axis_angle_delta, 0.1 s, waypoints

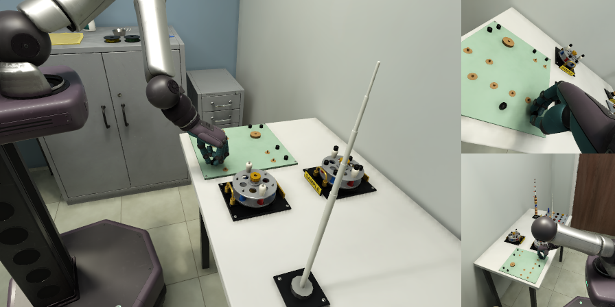R 425 -191 24, 0 0 -100, 92 -39 0, 5, tips 15 37 125, 24 57 126, 6 57 126, -9 41 63, -21 39 57. Base. Camera 151 -760 486, 42 71 -57, 87 -48 4

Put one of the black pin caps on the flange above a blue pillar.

position: 1.0 -2.3 4.6; rotation: -0.43 0.11 -0.90 0.2; gripper: 0.0; thumb: 0.0 0.6 -0.2; index: -0.1 -0.3 0.0; middle: 0.0 -0.3 -0.1; ring: -0.1 0.0 -0.2; little: 0.0 0.0 -0.1
base: 0.0 0.0 0.0
